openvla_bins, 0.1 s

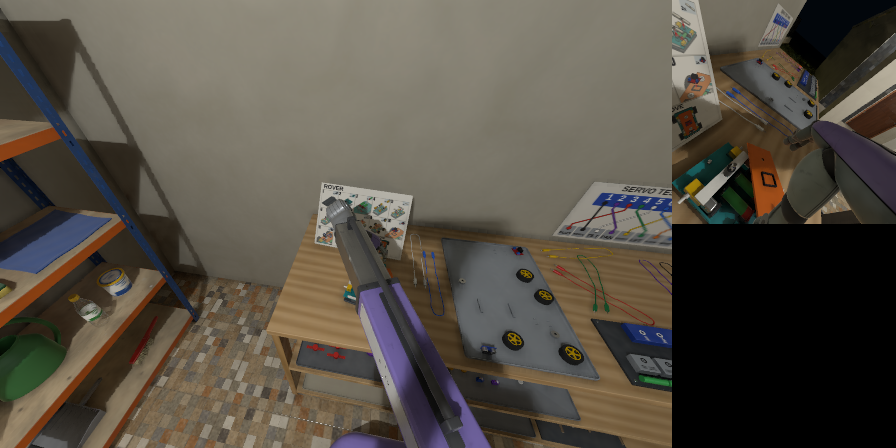R 125 115 930, 2 75 66, 97 14 -19, 93, tips 15 -9 122, 24 102 120, 6 104 123, -8 31 78, -18 33 70. Base. Camera 1680, 0 -76 -65

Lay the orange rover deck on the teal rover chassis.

129 130 128 130 113 112 255 128 128 128 128 128 128 128 128 128 128 128 128 128 128 128 128 128 128
